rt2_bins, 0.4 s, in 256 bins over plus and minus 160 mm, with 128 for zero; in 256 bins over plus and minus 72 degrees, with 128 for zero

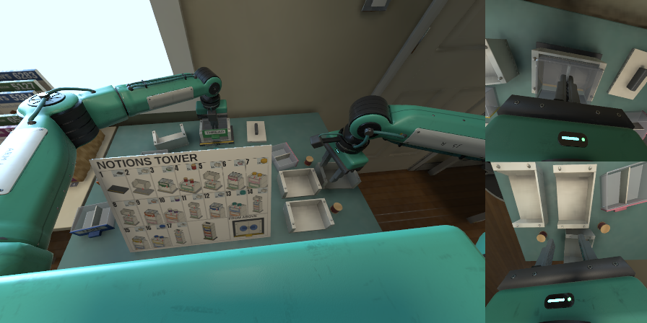R 395 -304 128, 0 1 -100, 99 16 0, 49. L 693 48 67, 8 1 -100, 0 -100 -1, 2. Base. Head -6 54. Camera 128 -9 590, 58 -6 -81, -11 -99 0

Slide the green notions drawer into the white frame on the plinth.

0 128 128 128 128 128 128 142 129 128 113 128 128 128 254 128 128 128 128 128
